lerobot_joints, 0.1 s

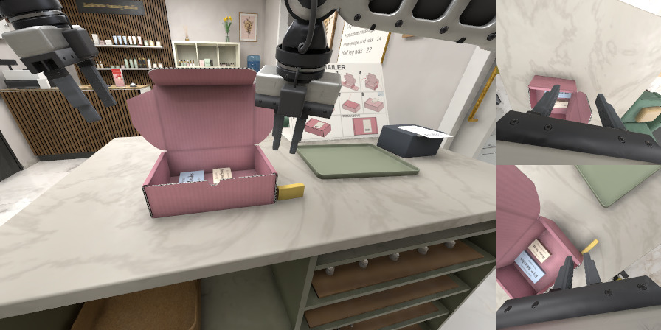R joints 134 37 -101 101 -69 94 -89, 431 -149 1002, 28 -4 -96, -48 -87 -11, 20. L joints 119 27 -83 54 -74 106 -56, 542 180 1061, 17 -21 -96, 98 0 18, 68. Torso joints 219. Base. Head -12 27. Camera 130 -18 1122, 87 -18 -45, -20 -98 0
{"right_j1.pos": 133.7, "right_j2.pos": 37.2, "right_j3.pos": -100.7, "right_j4.pos": 100.7, "right_j5.pos": -68.6, "right_j6.pos": 94.1, "right_j7.pos": -88.7, "right_grip.pos": 18, "left_j1.pos": 119.4, "left_j2.pos": 26.7, "left_j3.pos": -83.3, "left_j4.pos": 54.3, "left_j5.pos": -73.5, "left_j6.pos": 105.9, "left_j7.pos": -56.4, "left_grip.pos": 61, "t1.pos": 218.8, "forward.pos": 0.0, "left.pos": 0.0, "turn_left.pos": 0.0, "pan.pos": -11.6, "tilt.pos": 26.8}

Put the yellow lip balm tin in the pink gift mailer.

{"right_j1.pos": 134.6, "right_j2.pos": 37.4, "right_j3.pos": -103.5, "right_j4.pos": 97.8, "right_j5.pos": -64.6, "right_j6.pos": 95.3, "right_j7.pos": -76.0, "right_grip.pos": 25, "left_j1.pos": 119.4, "left_j2.pos": 26.6, "left_j3.pos": -83.3, "left_j4.pos": 54.2, "left_j5.pos": -73.5, "left_j6.pos": 105.9, "left_j7.pos": -56.4, "left_grip.pos": 61, "t1.pos": 218.5, "forward.pos": 0.1, "left.pos": 0.0, "turn_left.pos": 0.0, "pan.pos": -11.6, "tilt.pos": 26.8}
